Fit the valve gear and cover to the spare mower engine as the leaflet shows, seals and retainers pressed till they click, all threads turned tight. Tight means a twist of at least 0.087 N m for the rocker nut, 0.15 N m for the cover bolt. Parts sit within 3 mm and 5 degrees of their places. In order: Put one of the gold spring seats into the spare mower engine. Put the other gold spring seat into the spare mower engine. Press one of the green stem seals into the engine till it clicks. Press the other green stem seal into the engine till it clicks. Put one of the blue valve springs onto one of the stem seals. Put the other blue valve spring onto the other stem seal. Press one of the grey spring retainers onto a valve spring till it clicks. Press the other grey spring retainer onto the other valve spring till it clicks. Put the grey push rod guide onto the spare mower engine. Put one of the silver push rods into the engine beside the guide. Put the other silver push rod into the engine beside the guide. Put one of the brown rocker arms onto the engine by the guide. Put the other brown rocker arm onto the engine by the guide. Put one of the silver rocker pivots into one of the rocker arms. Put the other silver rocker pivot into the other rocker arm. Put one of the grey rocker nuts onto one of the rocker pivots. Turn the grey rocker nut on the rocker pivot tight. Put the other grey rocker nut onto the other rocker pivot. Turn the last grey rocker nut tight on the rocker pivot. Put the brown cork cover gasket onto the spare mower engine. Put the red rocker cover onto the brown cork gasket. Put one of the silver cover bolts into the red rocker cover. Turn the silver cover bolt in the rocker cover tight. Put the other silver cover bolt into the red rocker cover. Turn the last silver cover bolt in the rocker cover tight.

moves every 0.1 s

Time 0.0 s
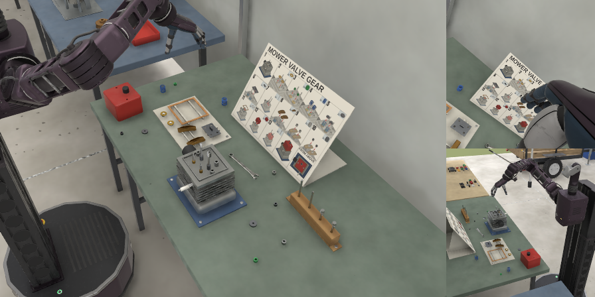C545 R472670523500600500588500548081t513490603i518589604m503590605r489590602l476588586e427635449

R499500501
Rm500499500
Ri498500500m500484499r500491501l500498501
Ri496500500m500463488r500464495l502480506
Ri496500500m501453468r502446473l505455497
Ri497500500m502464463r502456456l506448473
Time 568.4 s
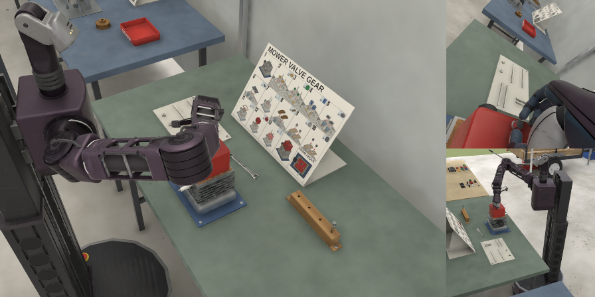C545 R483719484500600500483500599008t515525591i515554591m505536562r492533556l482533550e483654399

hold
R499500500500499500500
R498501500500498500500t500505499i500495500
hold
Rt500504500
Rt500502500i501495500
Rt500499499i500498499
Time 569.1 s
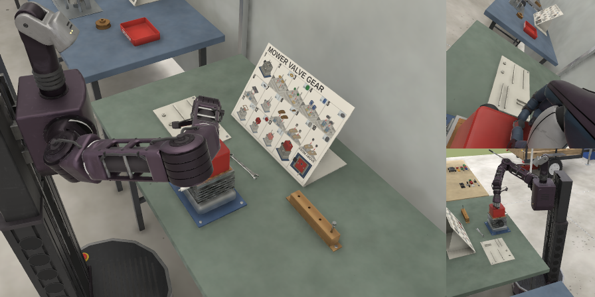C545 R483719484500600500482500598002t515529591i515550592m505536562r492533556l482533550e483655399

Rt500503497i501495497m500500498r500500498l501500498
Rt501506496i502492495m500500497
Rr500500497
R499499500500502499500t501507497i502491495m500500497l501500498
R499499500500511499500r500500498e494483503
R499500500500522499500m500500497r500500498l500500498e487464510
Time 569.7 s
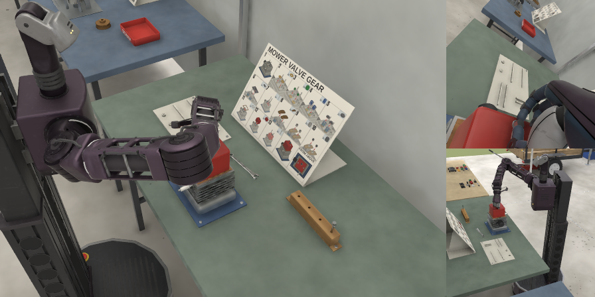C545 R483719484500600500487500599001t515529589i517549592m505536558r492533552l483533547e482653399

R499499500500529500500r500500498l500500498e484458515
R498500499500531501500m500500497r500500498e490475509
R498500499500535501500e502505498
R499500499500540500500i500491495m500500498r500500498l500501498e510520497
R499499499500545499500
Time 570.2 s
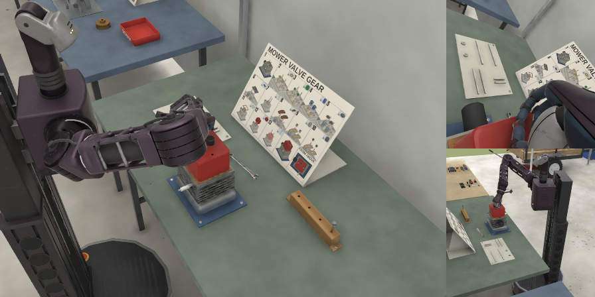C545 R483719483499600500540501591001t514530589i517549592m505536554r492533550l482533545e480646402

R499499499500552499500
R499499500501557499500m500501499r499501499l500501499e505488546
R498499500501561499500e492467565
R498499500500561499500e479457574
R498499500499562500500e472461574
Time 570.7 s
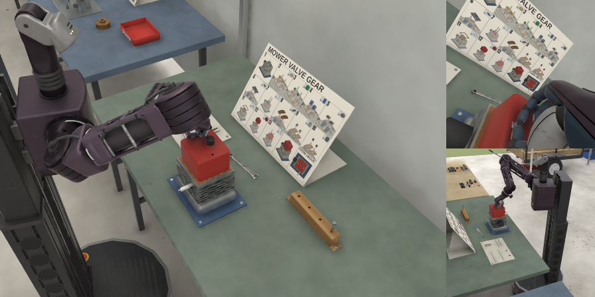C545 R482719483500600501598500522002t515529590i516549592m505537553r491534548l482535543e479638424

R498499500499562500500t502507497r500501499l500501500e468469568
R499499500499561500500e469480559
R499499501500562499500e485498544
R499499501500562500500
R499500500500561501500e496509527
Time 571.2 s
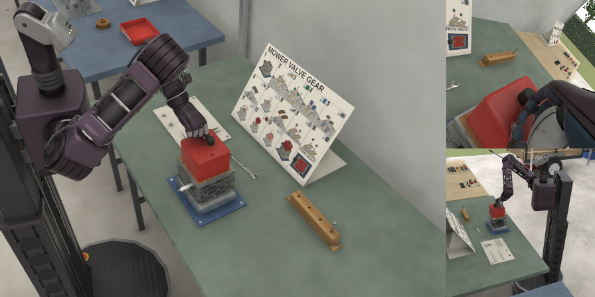C545 R482719483501600501568500427002t515528590i516547591m505537553r492535547l482535543e470632449

R499500501500561501500e487502529
R499499501500555500500t501506498i500496498r500501500e485500526
R499499501500533500500t500502500i500499500r500501500
R500500501500513501500t500499500i500502500r500499500
Rt500496500i500504500r500499500
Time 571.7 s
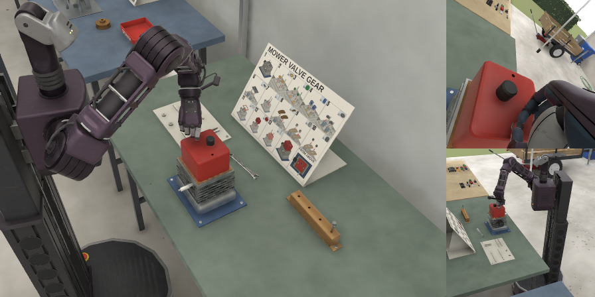C545 R481719483501600500505500400003t514527591i516547591m505537553r492535547l482535543e465633458

Rt501496500i500504500
R499500500500500500500
Rt501500500i499503500m500499503r500500502l500499502
Rt500501500m500500505r500499503
R499499500500493500500m500500505r500499506l501498504
